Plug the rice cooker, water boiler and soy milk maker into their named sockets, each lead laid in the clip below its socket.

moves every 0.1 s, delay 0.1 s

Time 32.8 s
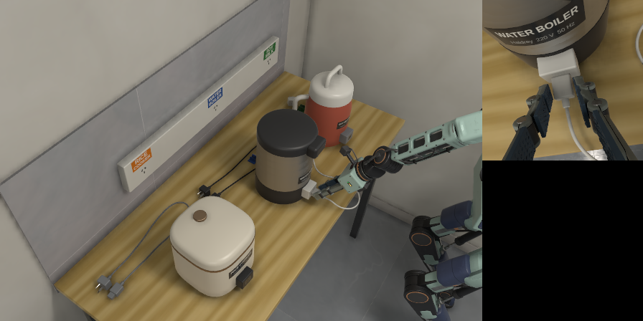C547 R568808500447581525553509584032e658686456

R500499501
R504490499
R508479496e512466553
R510468496e520459569
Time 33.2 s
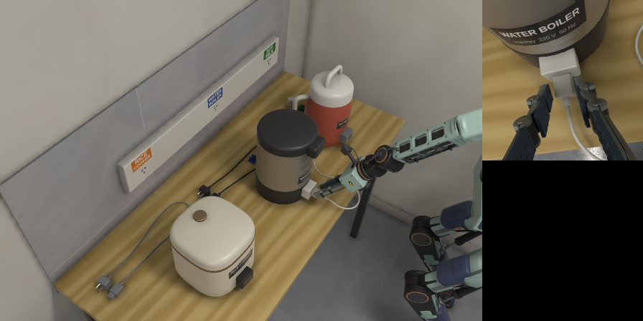C547 R569806499447581525553509584032e659684457

R512463493500498500508e528467555
R518472482500492497500
R521482473500487495500
R522490470500484494500
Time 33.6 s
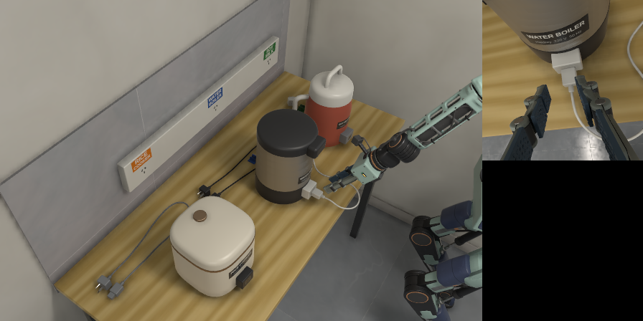C547 R575792493447582521546508588040e670670480

R522494468500482493500
R522496468500482493500
R522497469500482494500
R522498468500482495500
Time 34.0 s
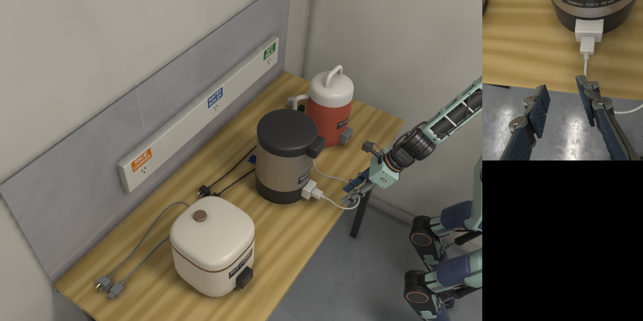C547 R585789480451587508522504597040e678665488

R522499470501482495500
R522500471501481495500
R522501471501481496500
R521503474502483498500
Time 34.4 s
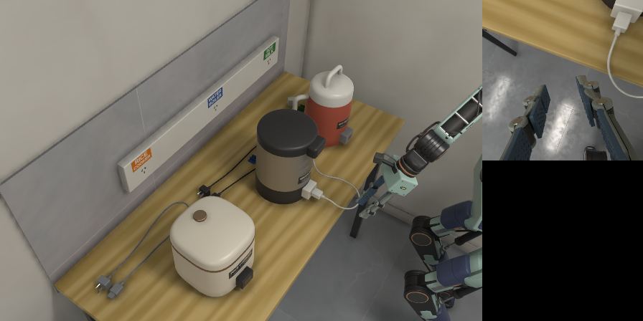C547 R595788467456590496495502600040e684663492

R519504476502484499500
R515504482501488499500
R510503489500492499500
R504502494
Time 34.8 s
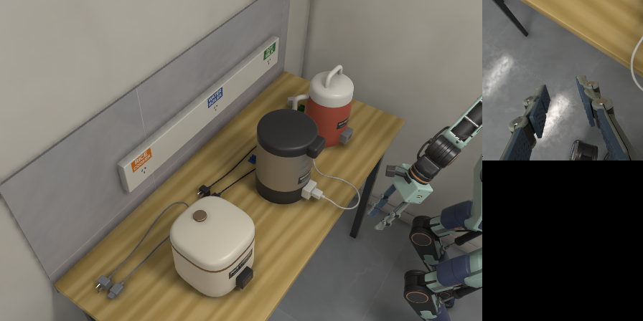C547 R602789458458590490475499597040e687663492

R501501498
hold
R500500500
B501501500
B504503497
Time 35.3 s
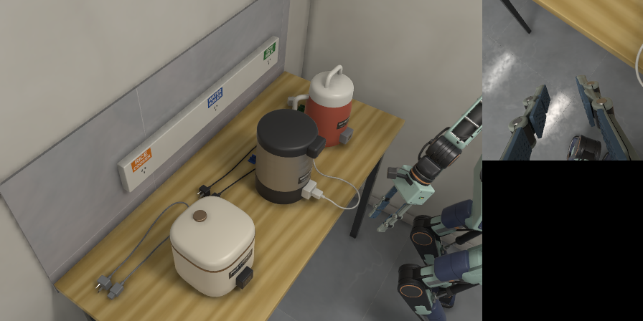C547 R603789457459591489473500596040e687663492

B510508493
R500500500500499500500 B517514489
B524519484
B531523480
